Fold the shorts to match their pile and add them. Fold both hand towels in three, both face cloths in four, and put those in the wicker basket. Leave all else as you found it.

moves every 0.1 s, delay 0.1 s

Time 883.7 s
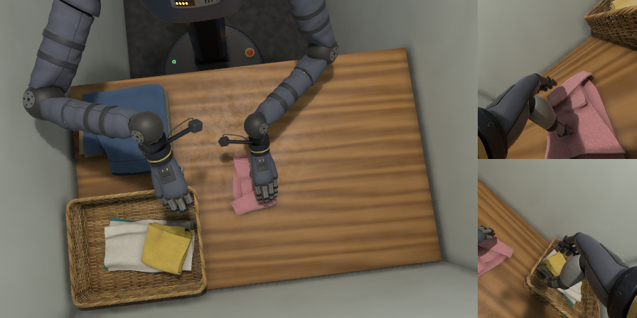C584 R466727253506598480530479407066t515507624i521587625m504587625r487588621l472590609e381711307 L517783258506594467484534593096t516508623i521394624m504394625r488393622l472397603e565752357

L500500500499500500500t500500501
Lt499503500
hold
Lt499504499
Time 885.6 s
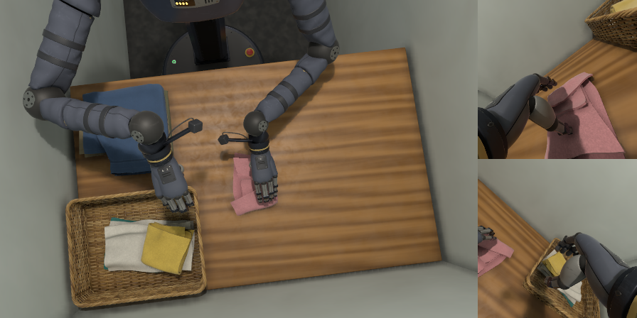C584 R466727253506598480530479407066t515507624i521587625m504587625r487588621l472590609e381711307 L517782258507593464484536592096t516508623i521394624m504394625r488393622l472397603e565753358

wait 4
L500498500t500497500i500503501m500503500r500504500l500501501
L500496500i500502501r500503500l500501500
L500494500t500498501
L500493500t499501501i500503500m500503500r500503500l500501501
L500492500i500503501l500503502
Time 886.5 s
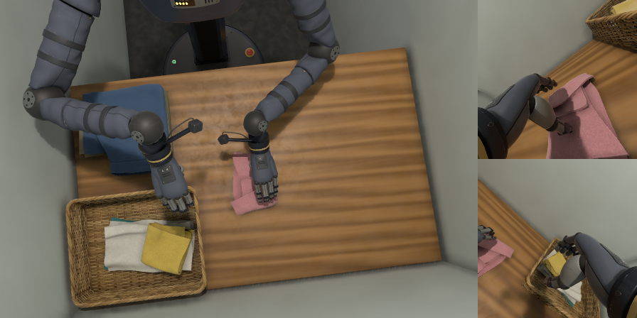C584 R466727253506598480530479407066t515507624i521587625m504587625r487588621l472590609e381711307 L517781258507593464484536592095t516506624i521396625m504396625r488396622l473398603e565752358

L500493500t499493500i500503500m500505500r500503500l500506504
L499495501501501500500t500494500i500505500m500506500r500504500l500506503
L497498502502502500500t500492500i500509500m500510501r500508500l500508504
L495500502502503500500t500496500i500510500m500506501r500511500
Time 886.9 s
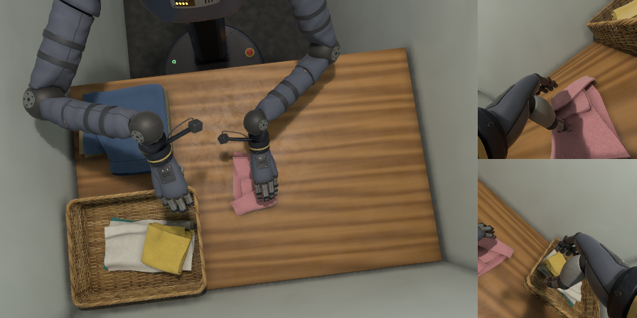C584 R466727253506598480530479407066t515507624i521587625m504587625r487588621l472590609e381711307 L517778258506593465484536592085t515501625i521401626m504401625r488399622l473404606e566752357

L493501503502503500500t500495500m500509500r500512500l500505502
L493501503t500495500i500504500m500505500r500505500l500505501
L493501504501502501500t500492500i500507500m500508500r500505500l500506501
L494502504502502501500t500491500i500504500m500505500r500505500
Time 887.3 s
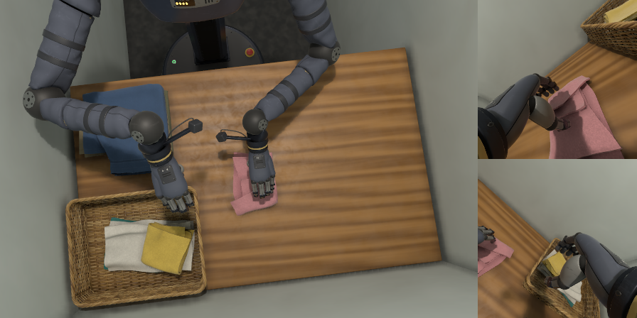C584 R466727253506598480530479407066t515507624i521587625m504587625r487588621l472590609e381711307 L515778259505594467487534593070t515496624i521411626m504411625r488412622l472411609e565752356

L494502504502502500500i500507500m500508500r500509500l500504500
L494502504503501500500m500505500r500505500l500504500
L495502505504501501500t500493500i500508500m500505500r500505500l500504500
L495502505504500501500t500497500i500505500m500505500r500505500l500504500
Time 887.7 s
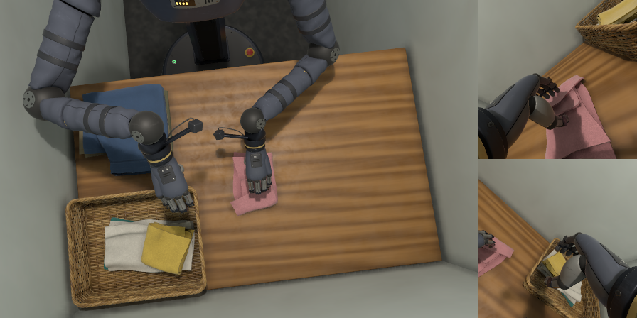C584 R466727253506598480530479407066t515507624i521587625m504587625r487588621l472590609e381711307 L512779261504595470490530595054t515488624i521418626m504419626r488419622l473417610e565752356

L495503504504500500500t500493500i500508500m500509500r500509500l500507500
L495504504504500500500t500497500m500505500r500505500l500504500
L496504504505500501500t500493500i500506500m500505500r500505500l500504500
L498505502505500501500t500496500i500506500m500505500r500504500l500504500
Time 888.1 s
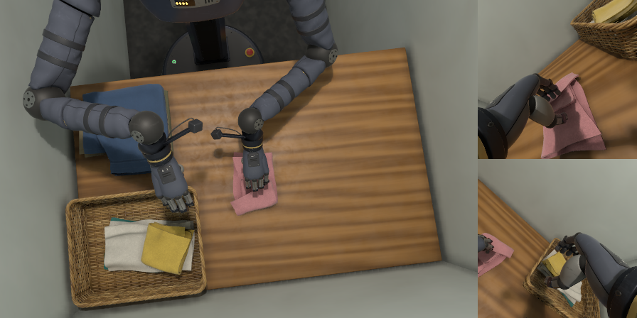C584 R466727253506598480530479407066t515507624i521587625m504587625r487588621l472590609e381711307 L510781263503597476490525596040t515482625i521426626m504427626r488427622l472424610e563752355

L500506500505500500500t500496500
L500507499504500500500t500500499i500501500m500501500l500504500
L500507499504500501500t500494499i500503499m500501499
L500507500504500501500t500497500i500501500m500501500e501498496
